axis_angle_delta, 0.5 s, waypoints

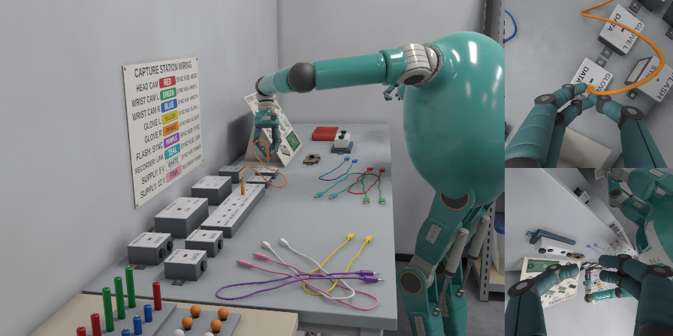R 415 -309 1002, -12 74 -67, -97 7 25, 25, tips 0 -22 129, 12 20 130, -12 21 130. L 477 409 884, -19 19 -96, 48 87 8, 0, tips 0 7 144, 12 -10 147, -12 1 145. Base. Camera -809 1710 1275, 70 -67 -24, -70 -72 -3

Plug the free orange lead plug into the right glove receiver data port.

right position: 0.0 0.0 0.0; gripper: 2.5; thumb: 0.0 -0.1 0.0; index: 0.0 0.0 0.0; middle: 0.0 0.0 0.0
left position: 0.1 0.1 -0.8; rotation: -0.61 -0.78 -0.12 0.4; gripper: 0.1; thumb: 0.0 -1.1 -0.5; index: 0.0 1.2 -0.5; middle: 0.0 0.7 -0.4
base: 0.0 0.0 0.0
